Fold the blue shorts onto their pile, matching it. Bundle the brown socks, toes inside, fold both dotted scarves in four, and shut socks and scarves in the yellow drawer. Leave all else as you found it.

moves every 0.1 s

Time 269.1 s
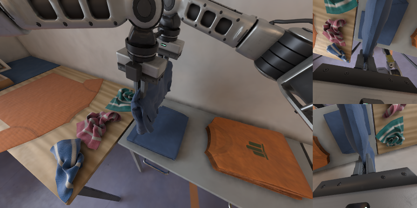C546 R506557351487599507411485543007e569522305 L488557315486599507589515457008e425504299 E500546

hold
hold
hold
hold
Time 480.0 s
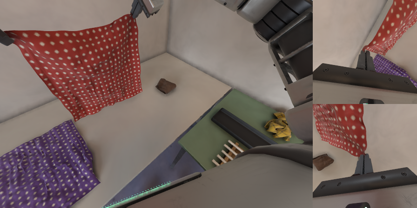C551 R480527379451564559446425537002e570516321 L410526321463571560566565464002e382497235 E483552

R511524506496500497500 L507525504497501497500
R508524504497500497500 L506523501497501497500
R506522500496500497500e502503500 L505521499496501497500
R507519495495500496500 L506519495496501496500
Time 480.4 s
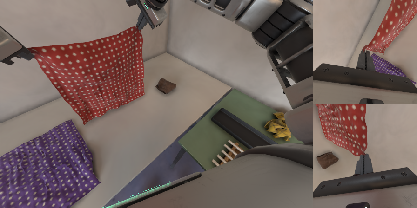C551 R484537381453569555443429541002e572519321 L413537322467575557568561459002e382500238 E483552

R509516491495500496500 L508518490495500495500
R512517486495500495500 L512516485495501496500
R515517482495500495500 L515516482495501496500
R517515479495500496500 L517515479495501495500
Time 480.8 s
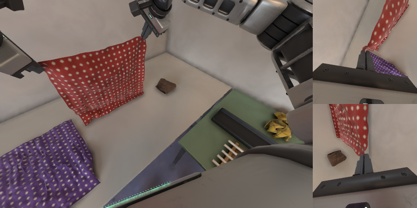C551 R489545376459577549438437546002e576520320 L418545316473581551572553454002e381501238 E483552

R518514477495500496500 L519514478494501495500e500498498
R520514476494500495500 L520514477494501496500
R520514476494500495500 L520514477495501496500
R519513478494500495500 L519514477494501495500
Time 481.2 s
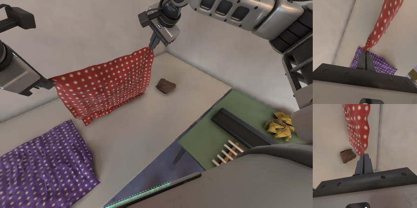C551 R497551365464583543434445551002e583522318 L427551306479587545574544449002e381501237 E483552

R518513479494500495500 L518513478494501495500
R518512478494500495500 L518512478493501496500
R519512477494500495500 L520511478493501496500
R520511477493500495500e512498493 L520511477492501496500
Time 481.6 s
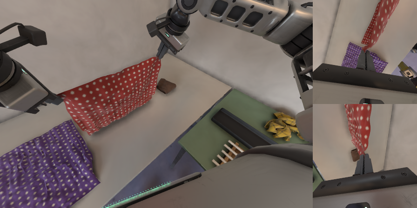C551 R505557356470588536430454555002e589523315 L435557297485592537576534444002e381502239 E483552

R520510477493500494500e512498493 L519511477492501495500
R518510479493500494500e510499494 L518511478492501495500
R516512481493500494500 L517511481492501496500
R513513485494500495500 L513513485493501496500e504500507
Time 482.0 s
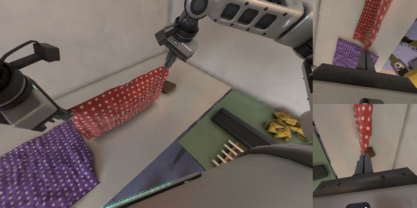C551 R513561347478594527427466559002e594522312 L443561287492596526577523440002e382501242 E483552

R510515488494500495500 L510515489493501497500
R507519490494500495500 L508518491492501497500
R505522493495500496500 L506521492492501498500
R505524494495500496500 L505524494493500499500
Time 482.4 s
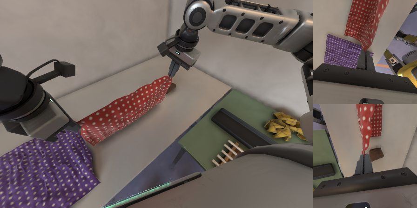C551 R517568343484597520425475561002e594524312 L446568283495599516577514437002e383503246 E483552

R505525494495500496500 L504526495493500499500
R503524496496500497500 L503525496494500499500
R502522498497500497500 L502522498495501499500
R501517499498500498500 L502516499497501500500
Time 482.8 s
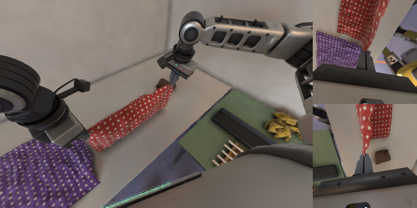C551 R518578341489598513424483563002e593528313 L448579281497600507577507436002e384508251 E483552

R500511499498500499500 L501511499498500500500e502502505
R500505500
L500501500
R501500500
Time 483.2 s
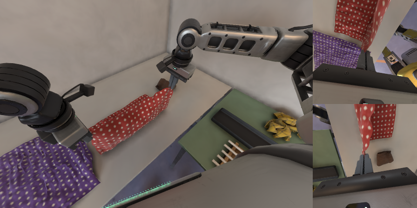C551 R518583340490599511424485563002e593529313 L448583281497600505576506436002e385509253 E483552

hold
R500500500 L500500500499500500500
hold
hold
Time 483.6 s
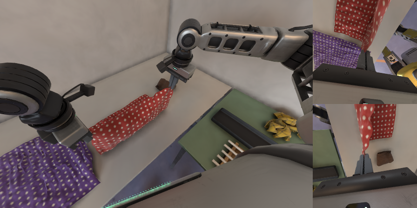C551 R519583340490599511424485563002e593529313 L448583281497600504576505436002e385509253 E483552

hold
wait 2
R498502502500500499500 L497503502
R494505504499500498500 L494506504499500499500
R490510508498500498500 L490510506
